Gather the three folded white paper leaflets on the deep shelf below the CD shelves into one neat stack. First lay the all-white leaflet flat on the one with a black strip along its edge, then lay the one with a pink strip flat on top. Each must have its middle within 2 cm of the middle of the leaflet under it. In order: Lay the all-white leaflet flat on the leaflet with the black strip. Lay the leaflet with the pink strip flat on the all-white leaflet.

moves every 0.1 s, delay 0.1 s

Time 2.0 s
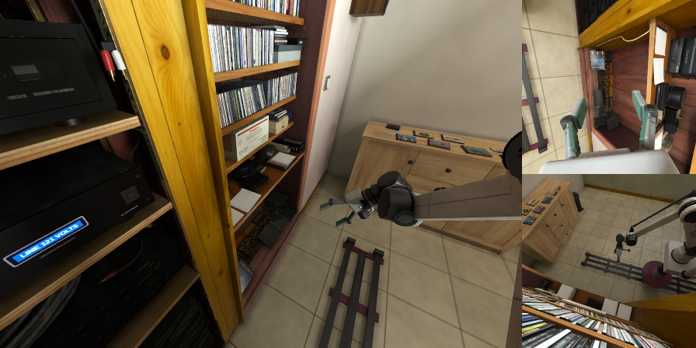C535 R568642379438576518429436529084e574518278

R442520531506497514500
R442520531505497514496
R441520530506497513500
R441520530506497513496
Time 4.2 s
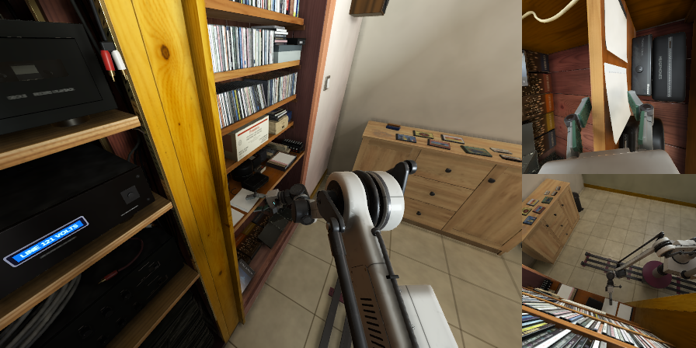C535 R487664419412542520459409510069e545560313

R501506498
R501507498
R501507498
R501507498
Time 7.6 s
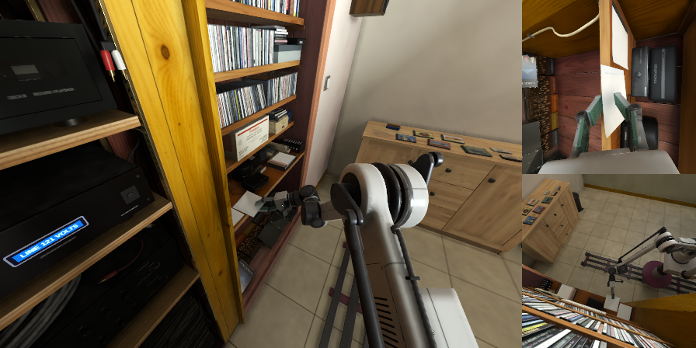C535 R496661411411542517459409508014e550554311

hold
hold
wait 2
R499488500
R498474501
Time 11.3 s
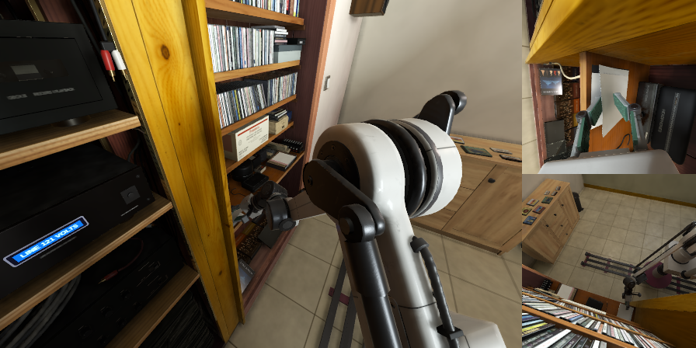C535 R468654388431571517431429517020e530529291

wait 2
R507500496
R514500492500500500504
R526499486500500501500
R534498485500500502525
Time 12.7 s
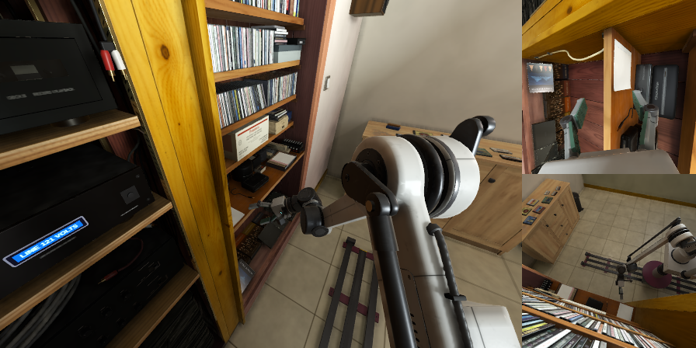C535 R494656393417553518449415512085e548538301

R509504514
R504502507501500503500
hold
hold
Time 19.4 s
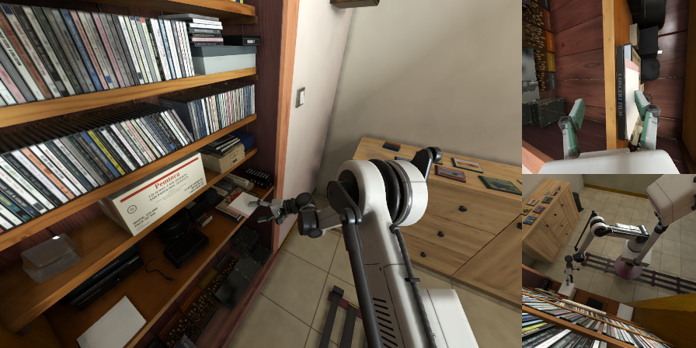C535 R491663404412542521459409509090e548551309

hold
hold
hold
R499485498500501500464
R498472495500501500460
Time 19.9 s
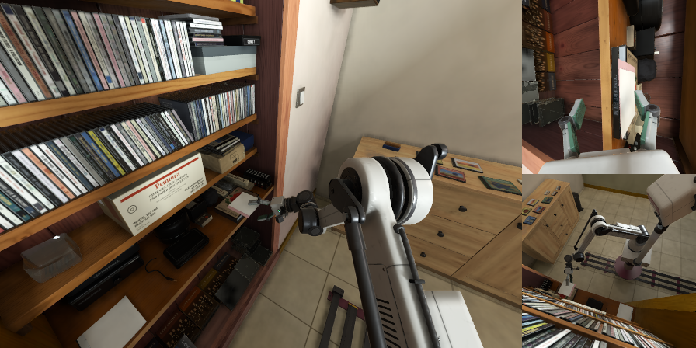C535 R491661404412542520459409509090e548550308

R498472495500501500460
R498485497500500500460
R499497500500500500460
R500500500500500500460
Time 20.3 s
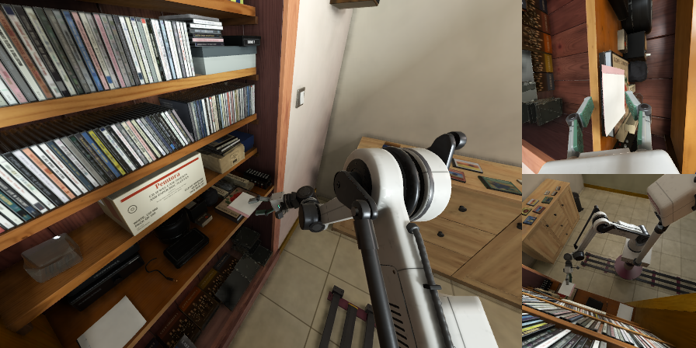C535 R491654403412542521459409510061e547543305

R500500500500500500460
hold
hold
hold
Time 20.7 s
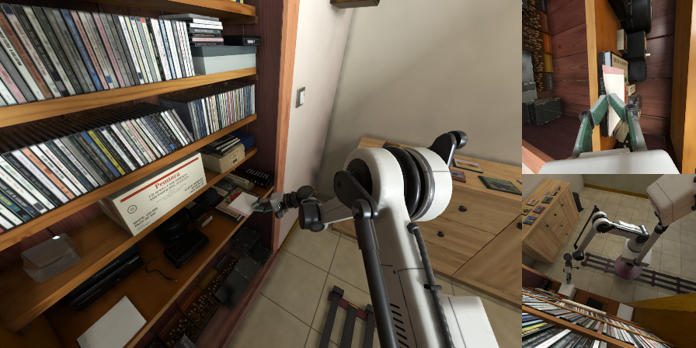C535 R491653403412543521459409510003e547543304

hold
R500486500
R498471501
R494454503
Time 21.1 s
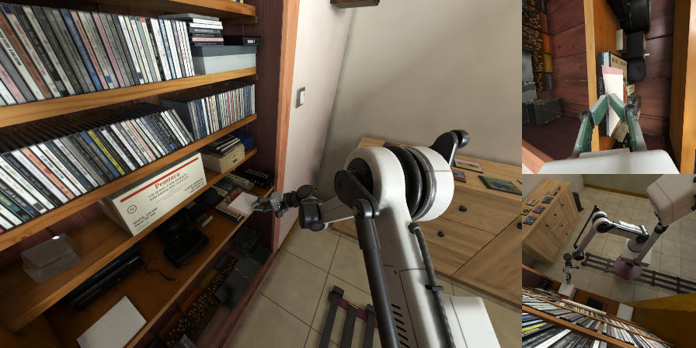C535 R491651403412542521459409510002e547543304

R488446505
R481447507
R476454507
R481471505
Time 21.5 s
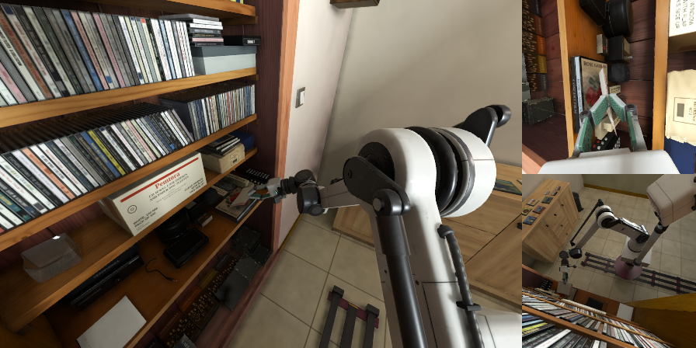C535 R486634405412543521458410510002e546533297

hold
hold
hold
hold
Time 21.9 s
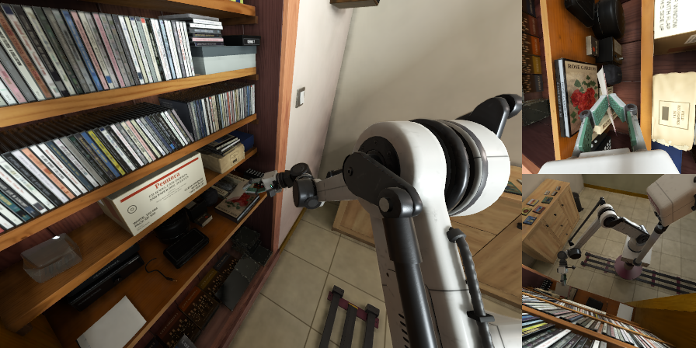C535 R482628406412543521459409510002e544530294

R500500500
hold
hold
hold
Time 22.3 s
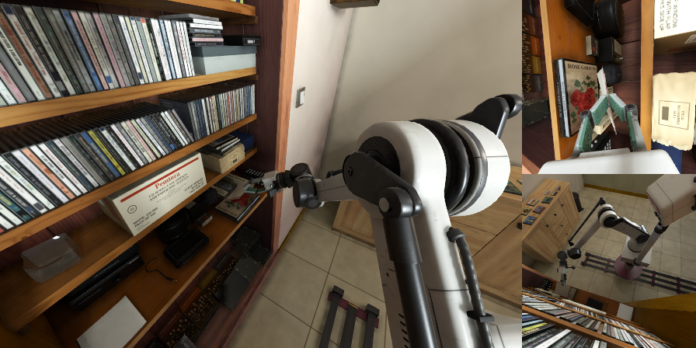C535 R482628406412542521459409510002e544530294

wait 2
B495500500
B487500500
B477500501
B469500501
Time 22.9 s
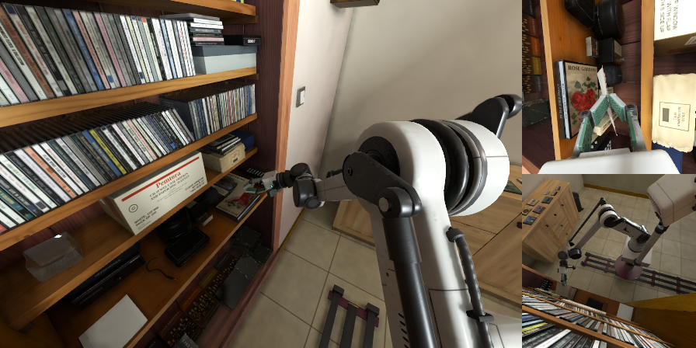C535 R482629405412542521459409510002e544530294

B461500501
B453501501
B446501501
B441500501
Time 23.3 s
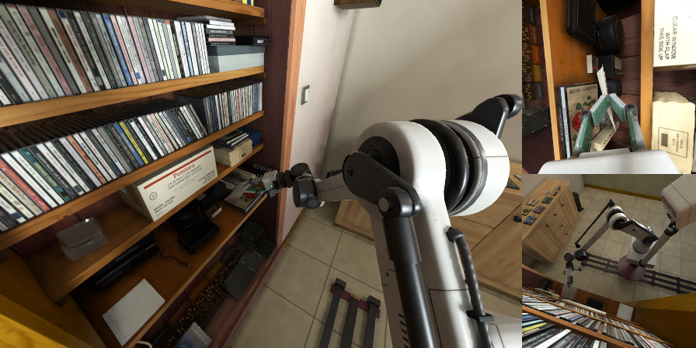C535 R482628405412542521459409510002e543530294

B436500501
B432501501
B429502501
B428501502
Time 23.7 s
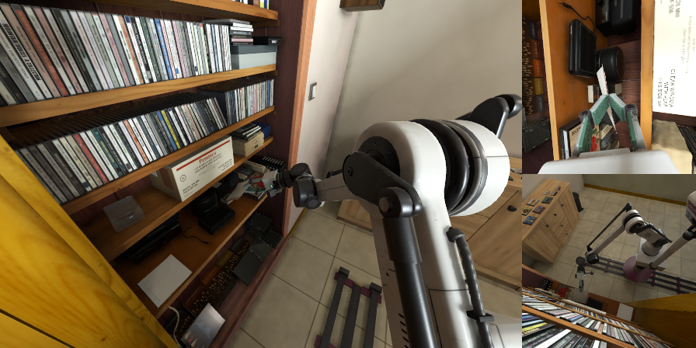C535 R482628405412542521459409510002e544530294

B427501502
B428501502
B429501501
B432501501
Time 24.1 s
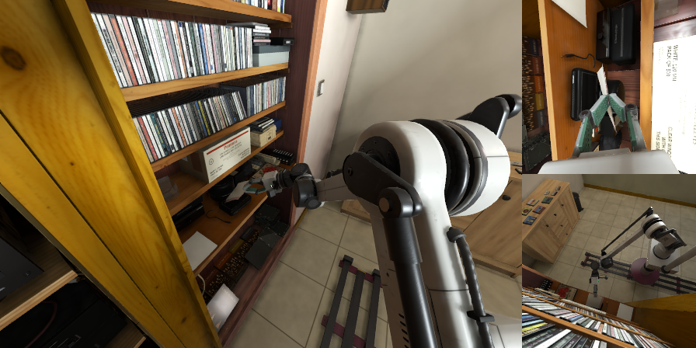C535 R483628405412543521459410510002e544530294

B436502501
B442502501
B447501501
B454500501
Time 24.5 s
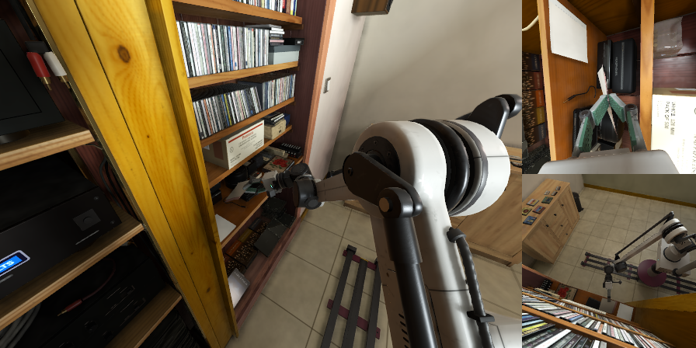C535 R482628406412543521459410510002e544530294

B461501501
B470501501
B478500501
B487500500
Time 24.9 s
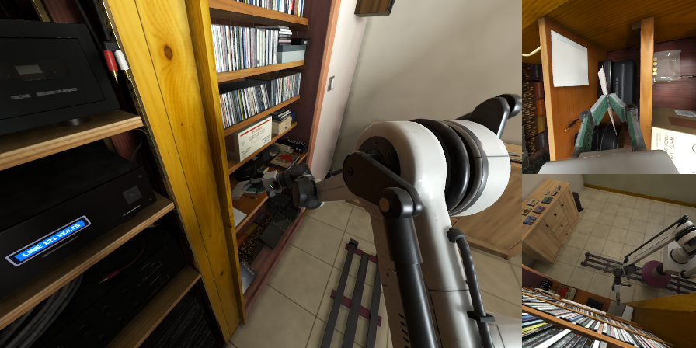C535 R482628406412543521459410510002e543530293

hold
hold
hold
hold
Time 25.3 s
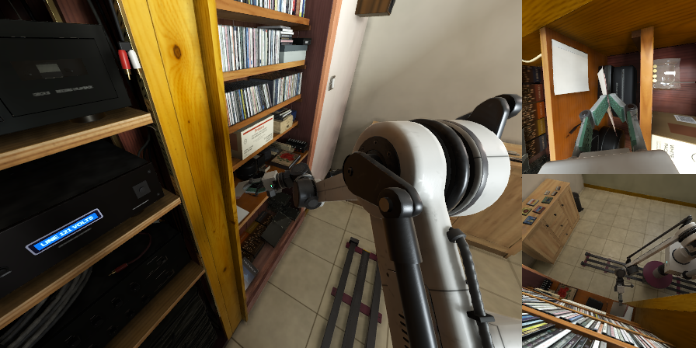C535 R482628406412543521459409510002e544530294

hold
hold
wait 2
R493503488500501500500
R486508476500503500500
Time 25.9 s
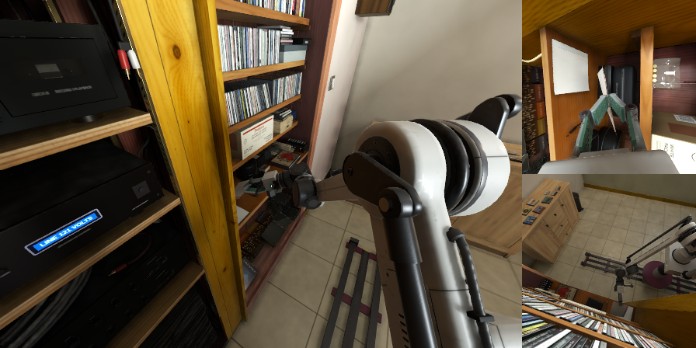C535 R482628406412543521459409510002e544530294

R479517464500504499500
R477525462499504498500
R481536471498503495500
R487544482497502492500
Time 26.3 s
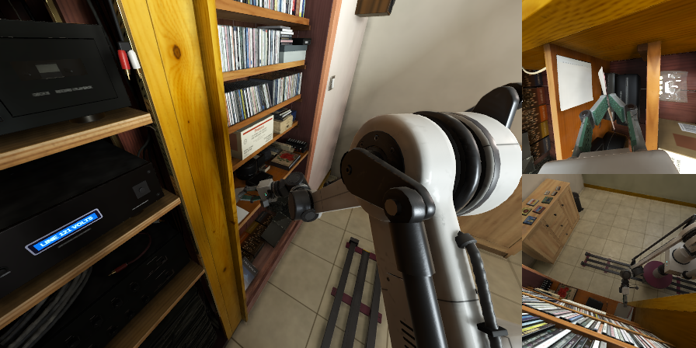C535 R477633396413543525458410511002e540527291

R493545493496500487500
R496540498494500483500
R497531500494500479500
R498524501494500479517
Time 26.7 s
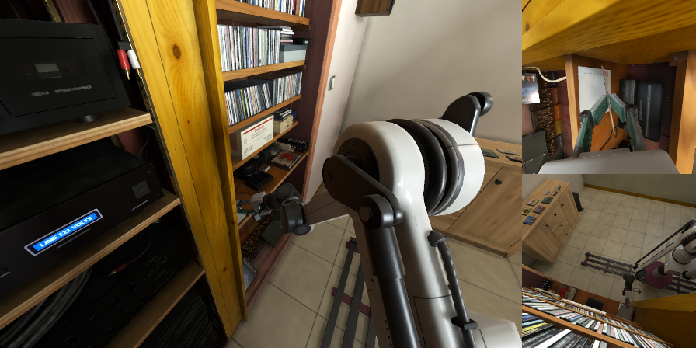C535 R473648391420554524448416516002e536530293

R499515501496500484500
R500507500
hold
hold
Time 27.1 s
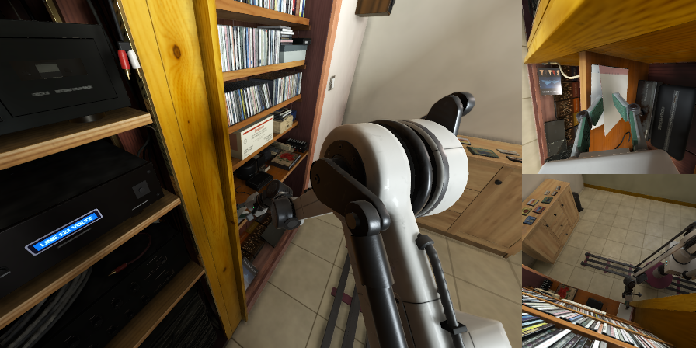C535 R473654391432570520433429520020e533529292

hold
hold
R506500496
R514499491500500500505
R528498483
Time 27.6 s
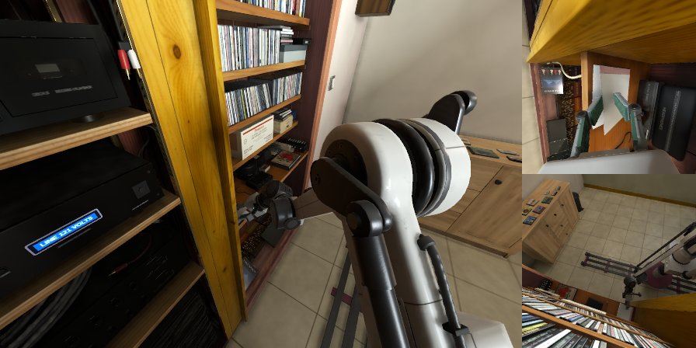C535 R474655391432571520432429520020e533529292

R539495478500500500537
R549488476
R554481478499500500540
R552473484499500500540
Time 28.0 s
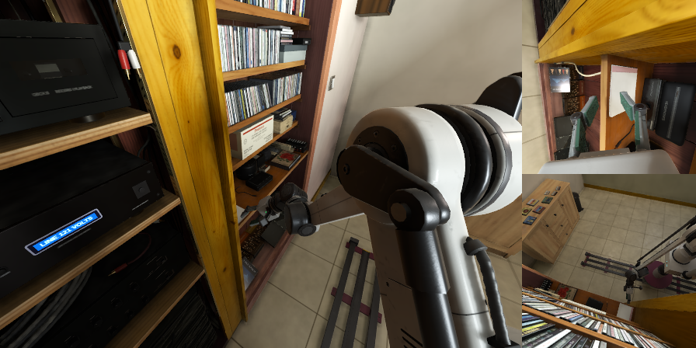C535 R487652383432571521432429520050e539524288

R545470490499500500540
R535471495500500500529
R526476497
R516485499
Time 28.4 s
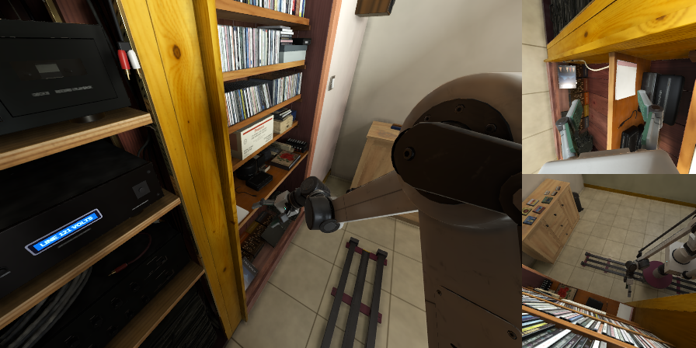C535 R501643380432571520432429520099e547517281

hold
hold
hold
hold
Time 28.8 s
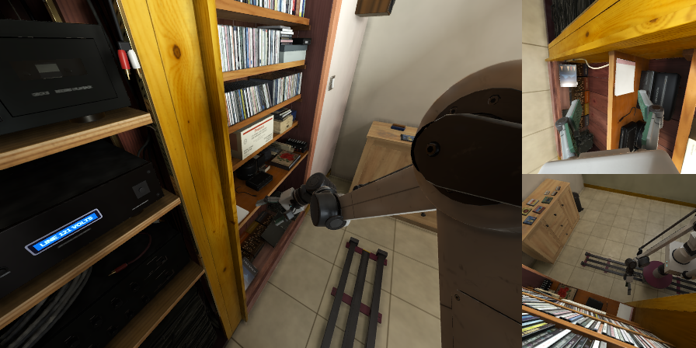C535 R505639380432571520432429520100e548515278

hold
hold
hold
hold
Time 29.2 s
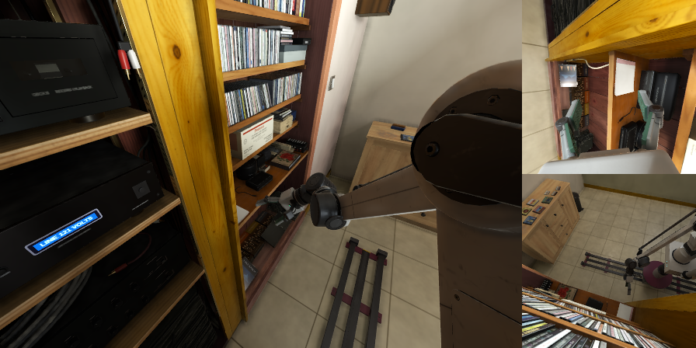C535 R505639380432571520432429520100e548515278

hold
hold
hold
hold
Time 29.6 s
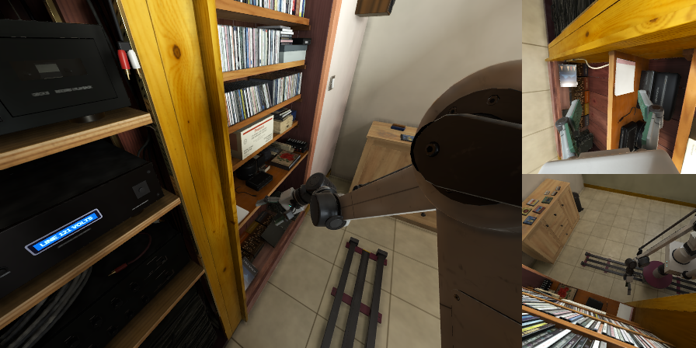C535 R505639380432571520432429520100e548515278

done
